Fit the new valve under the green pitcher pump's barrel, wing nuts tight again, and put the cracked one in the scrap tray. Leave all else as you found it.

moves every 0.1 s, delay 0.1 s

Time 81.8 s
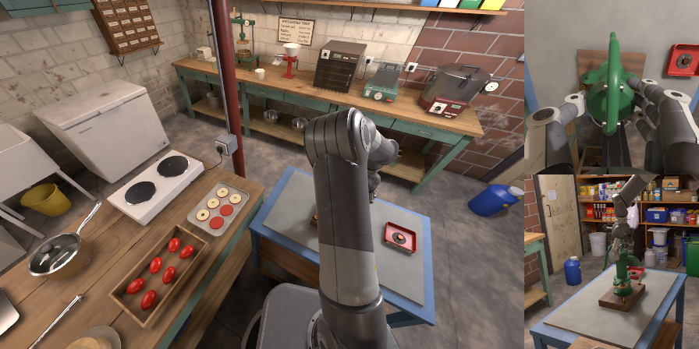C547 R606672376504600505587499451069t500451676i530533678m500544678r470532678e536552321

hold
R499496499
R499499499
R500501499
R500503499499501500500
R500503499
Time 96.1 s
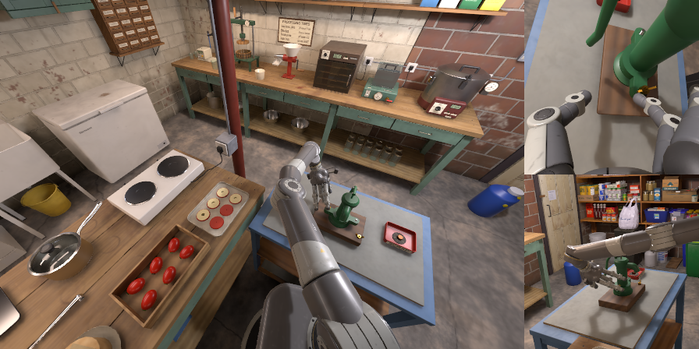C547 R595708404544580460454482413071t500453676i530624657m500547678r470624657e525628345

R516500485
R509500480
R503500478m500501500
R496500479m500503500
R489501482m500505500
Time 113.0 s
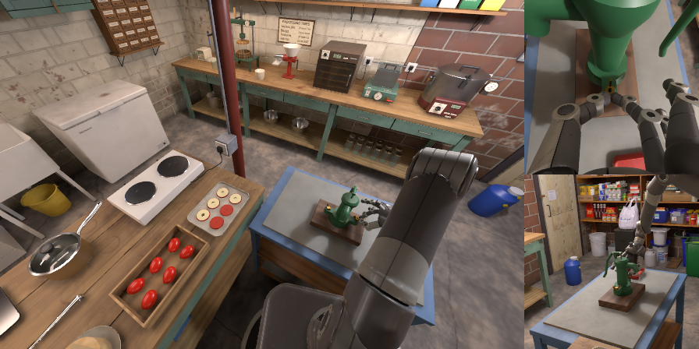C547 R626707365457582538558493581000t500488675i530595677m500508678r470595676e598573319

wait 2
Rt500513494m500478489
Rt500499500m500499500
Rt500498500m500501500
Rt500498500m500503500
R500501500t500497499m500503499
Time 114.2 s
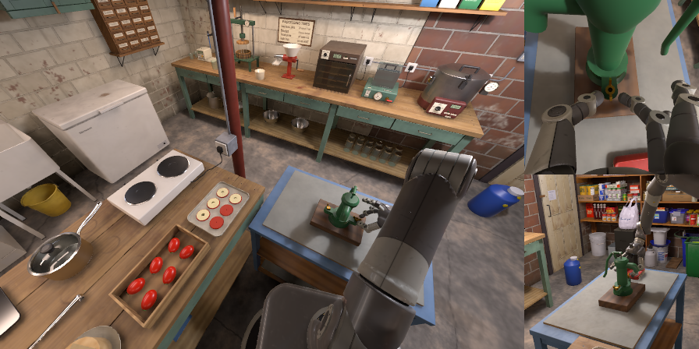C547 R626707365457582538558493581040t500467676i530612667m500530678r470611668e598574319

Ri500509493r500511491
Rt500496500r500508494
Ri500503497
hold
R498500497501499499500
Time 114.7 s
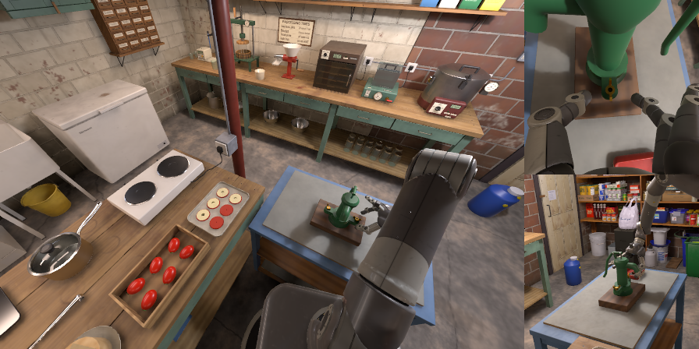C547 R626707365457582538558493581070t500452676i530622659m500545678r470625657e598574319

R495501491503498497500i500504496
R492502487505497497500
R492502485505496497500
R493501482504497497500
R494500477
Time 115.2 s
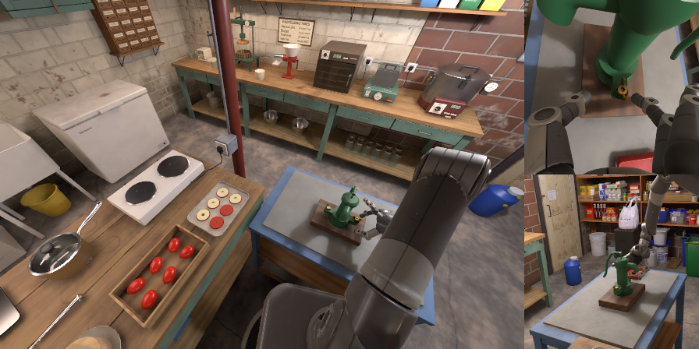C547 R623708358459581542553483583070t500452676i530622660m500545678r470625657e599569314

R492500475
R489500480
R484500488m500496500e495494500
R480500497e491495503
R480500506m500495500e490496505
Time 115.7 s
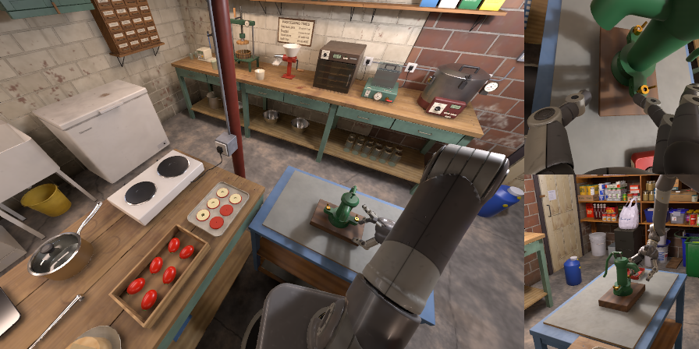C547 R616708350460581543553483583072t500452676i530622660m500547678r470625657e598565312

R483500514m500496500
R489501519
R496501522m500501500
R502500522
R509500520m500504500
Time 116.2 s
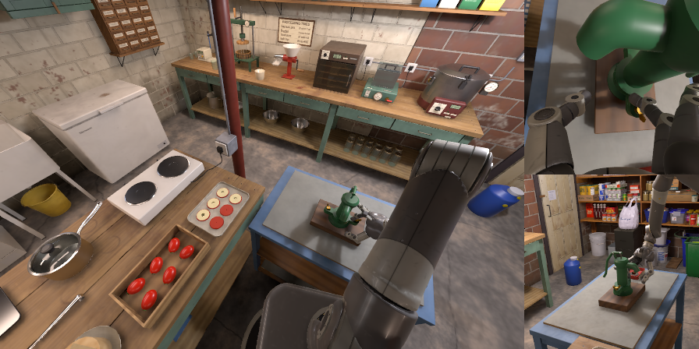C547 R612708360460581543553483583065t500452676i530622660m500541678r470624657e595566316

R515501514m500506500
R519501506m500506500
R520501496m500506500
R519500488
R514500482
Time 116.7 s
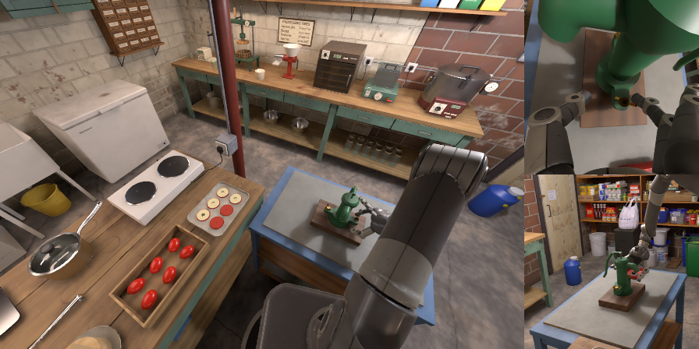C547 R619709362459581542553483583072t500452676i530622660m500547678r470624657e597569316

R507500478
R499500477m500498501
R491499480
R486499486m500494500e495493498
R482500493m500493500
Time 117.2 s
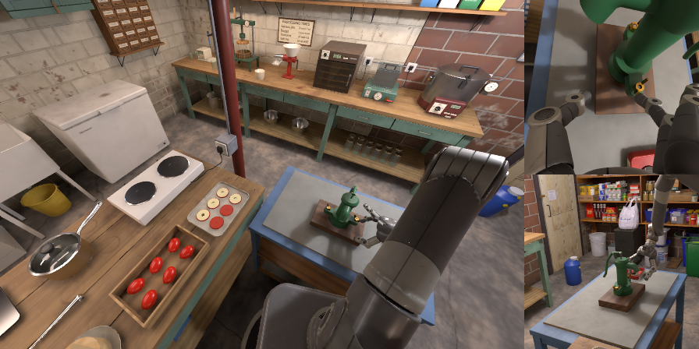C547 R620708351460581543553483583076t500452676i530622660m500551679r470624657e600567312

R480501502m500492499
R481500510m500492499
R486500517
R492501522m500499500
R499501523m500502501
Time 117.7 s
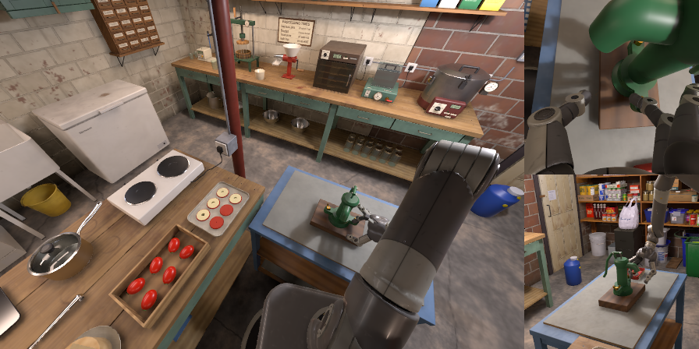C547 R611708356460581543553483583065t500452676i530622660m500541677r470624657e595565315

R506500521m500504501
R512500516m500506501
R518501510m500507501
R521501500m500507500
R521500491
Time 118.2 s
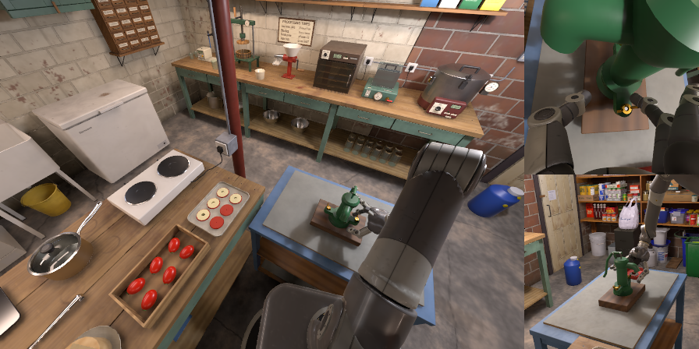C547 R618709363459581542553483583070t500452676i530622660m500545678r470624657e597569316

R516500484m500504500
R509500479
R502500477m500499500
R495500479e501494495
R488500483m500495499e497494498
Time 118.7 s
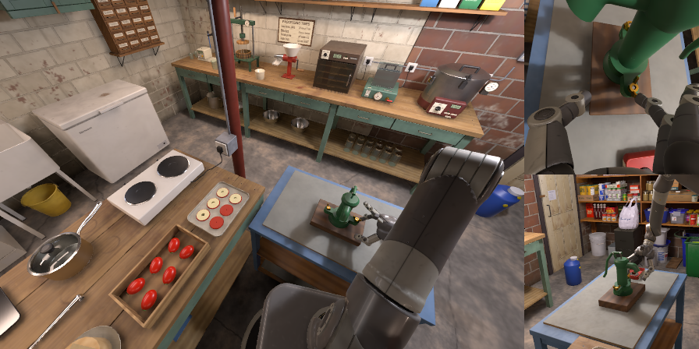C547 R621709353460581543553483583076t500452676i530622660m500552679r470624657e600567312

R483500490m500494499
R481500499m500493499
R480500507m500493500
R484500515m500495500
R489500520
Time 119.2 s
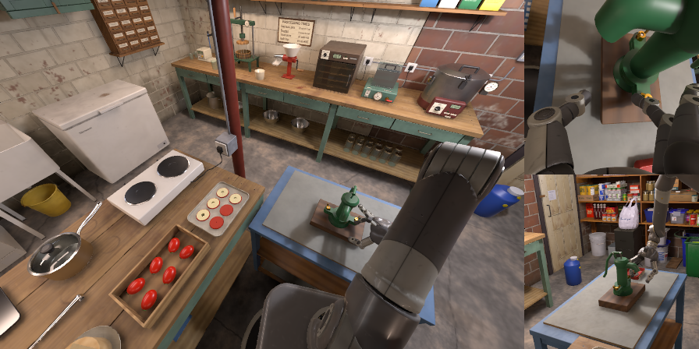C547 R612709353460581543553483583068t500452676i530622660m500543678r470624657e596565313

R496500522m500500501
R503501522m500503501
R511501519
R516501513m500506501
R520501504m500507500
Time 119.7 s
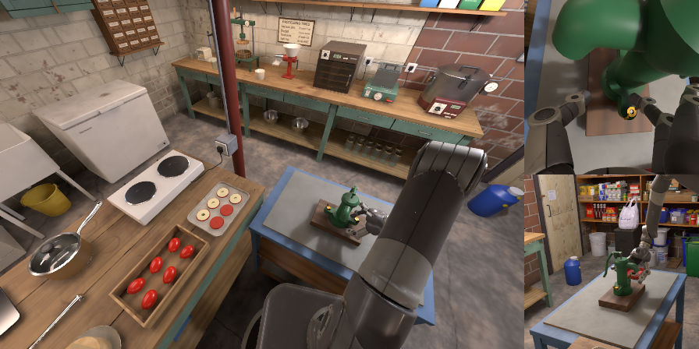C547 R615709363459581542553483583067t500452676i530622660m500542678r470624657e596568316

R521500494m500506500
R518500486m500505500
R512500481
R505500478
R498500478m500498499
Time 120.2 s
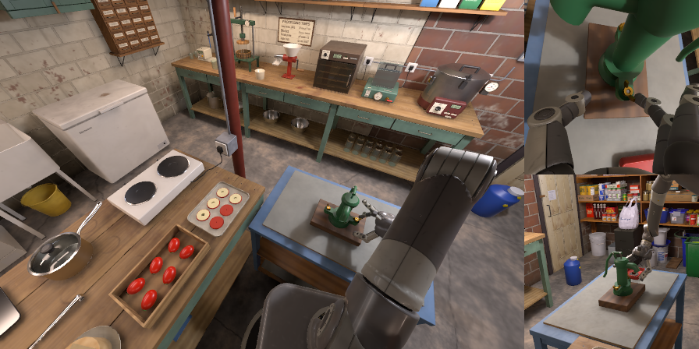C547 R622709356459581542553483583076t500452676i530622660m500551679r470624657e600569313

R491500481m500496499e499494496
R485500487m500494499
R481500495m500493500
R480500503m500493500
R482500511m500492500
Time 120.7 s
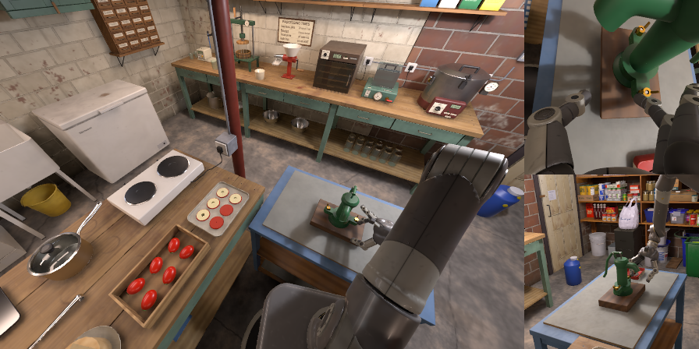C547 R614709351460581543554483583071t500452676i530622660m500546678r470624657e598565312

R486500518m500496500
R493500522m500499500
R501501523m500502500
R508501520m500504500
R514501515m500506501
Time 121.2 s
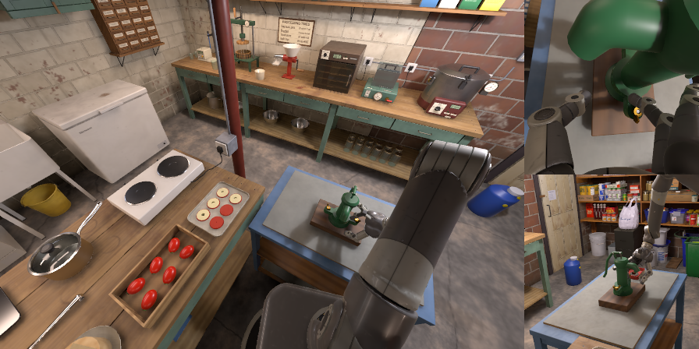C547 R612709361459581543553483583065t500452676i530622660m500540677r470624657e595567316

R519501508m500507501
R521501498m500507501
R520500489
R515500483
R508500479e506499494
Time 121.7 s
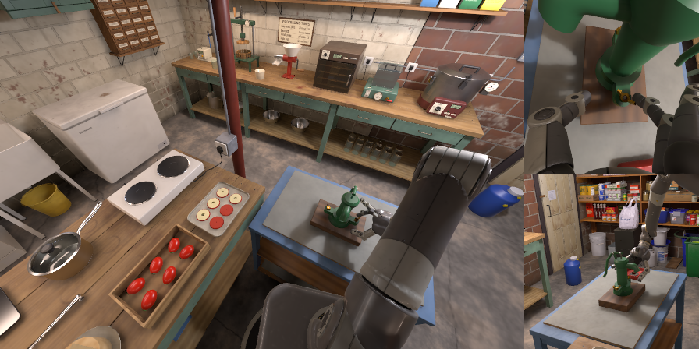C547 R621709359459581542553483583074t500452676i530622660m500549679r470624657e600569314

R501500477
R496500482m500497499
R493500489m500495499
R491500495m500493499
R490500498m500491499
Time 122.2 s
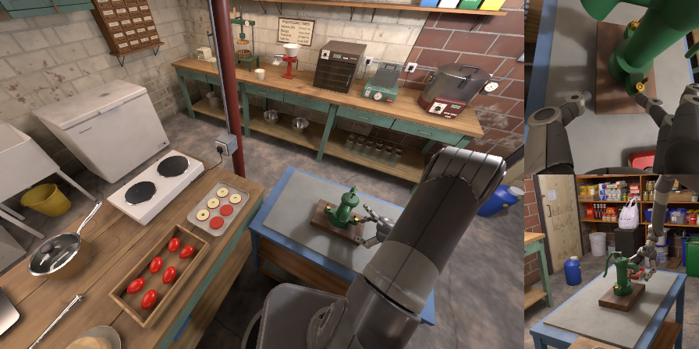C547 R620709351460581543553483583077t500452676i530622660m500553678r470624657e600567312

R490499499m500489499
R491499500m500488499
R492500501m500486499
Rm500485499
Rm500483499
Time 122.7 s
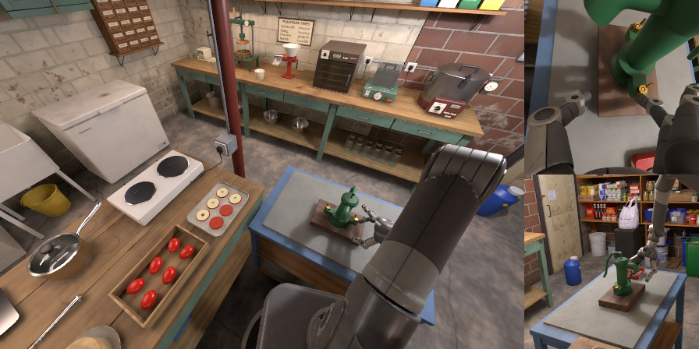C547 R618709351460581543555483582078t500452676i530622660m500553678r470624657e599566312

Rm500482499
Rm500481499
Rm500480498
Rm500479498
R493500500m500478498
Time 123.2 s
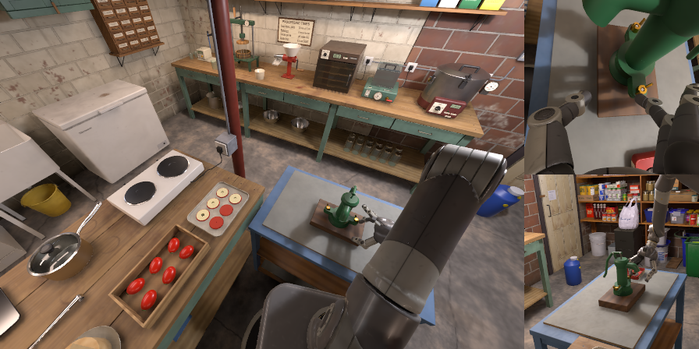C547 R618709351461581543555483582076t500452676i530622660m500552678r470624657e599566312

Rm500477497
Rm500476497
Rt500492500m500483498
R495500500t500484500m500493500
R497499500t500481500m500499501
R500496501m500502501
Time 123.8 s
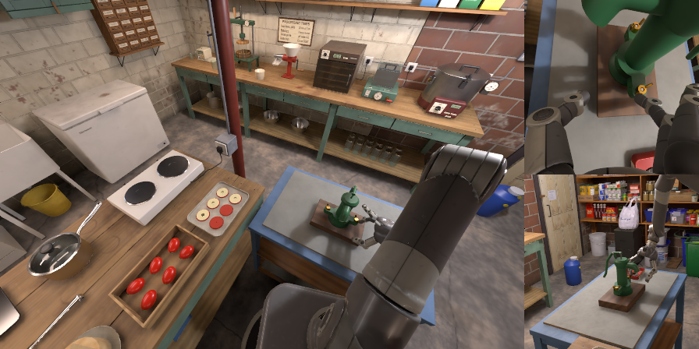C547 R618709351460581543555483582085t500443676i530622660m500552678r470624657e599566312

R504490502m500504500
R508482502500500500500m500506500
R512475498499504501500m500509500
R514468493497508502500m500509499
R516462489496512503500m500507499
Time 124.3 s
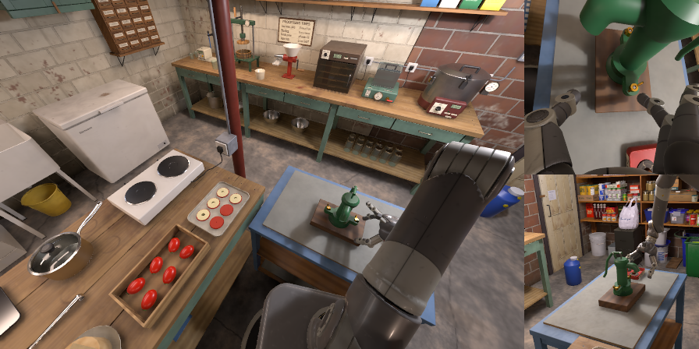C547 R622700351461581543558485580104t500433676i530622660m500559679r470624657e596559308

R518458485496515504500m500505499e485475486
R519457483495517505500
R518461485495517505500
R515468487496514505500
R511478491498509504500
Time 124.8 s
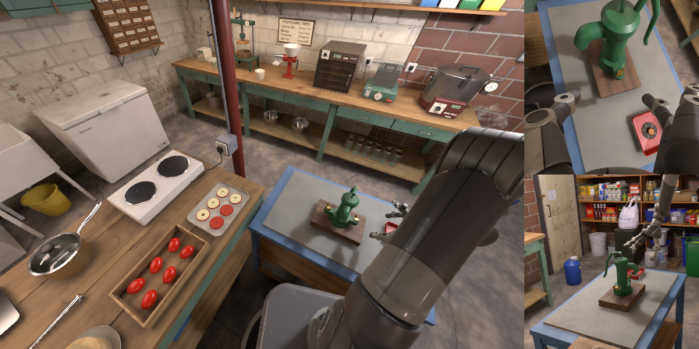C547 R632680343468582547578495562109t500433676i530622659m500565678r470624657e590548302

R507487495499506503500
R503494497
hold
R500500500
hold
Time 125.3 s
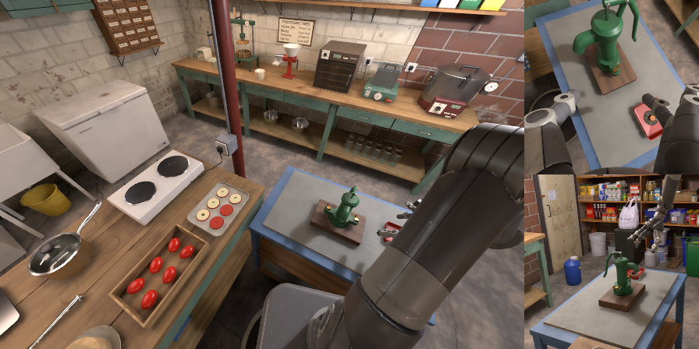C547 R635673340469582548584500554110t500433676i530622659m500565678r470624657e588545299

hold
hold
hold
hold
hold
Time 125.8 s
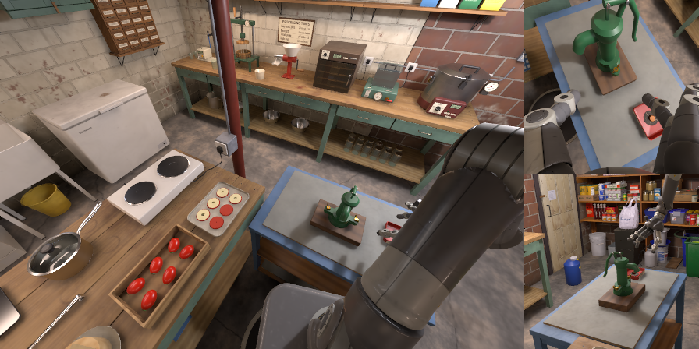C547 R635673340469582548584500554110t500433676i530622659m500565678r470624657e588545299

hold
hold
hold
hold
hold
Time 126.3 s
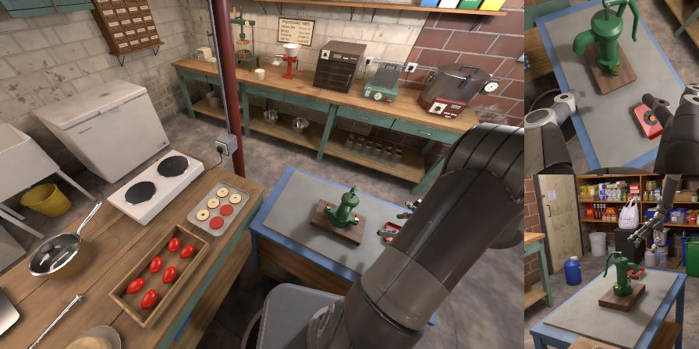C547 R635673340469582548584500554110t500433676i530622659m500565678r470624657e588545299

done
